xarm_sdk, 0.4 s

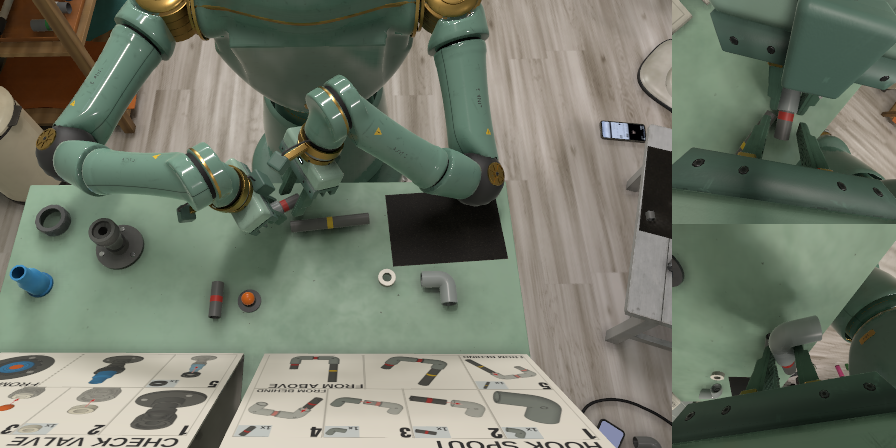R 502 -57 61, -20 34 -92, -86 -51 0, 26. L 484 -25 66, 23 -39 -89, -86 -51 -1, 37. Base. Camera 893 80 867, -41 -3 -91, -1 100 -3
right.set_servo_cartesian([502.2, -56.8, 60.6, -179.9, 23.4, -59.3])
right.set_gripper_position(202)
left.set_servo_cartesian([483.5, -25.1, 65.9, -179.5, -26.8, -59.9])
left.set_gripper_position(288)
base.move(0.0, 0.0, 0.0)

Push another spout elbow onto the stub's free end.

right.set_servo_cartesian([501.9, -57.0, 59.9, -180.0, 23.4, -59.2])
right.set_gripper_position(126)
left.set_servo_cartesian([481.0, -20.2, 76.6, -179.5, -26.7, -59.8])
base.move(0.1, 0.1, 0.0)
